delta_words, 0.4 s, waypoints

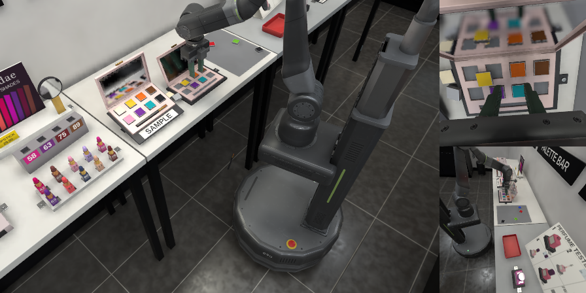R -82 793 1054, 0 100 0, 65 -1 76, 38. Camera 1708, 1 77 64, 100 -1 0

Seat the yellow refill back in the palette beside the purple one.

R left 46 down 3 near 33 tipaway 0
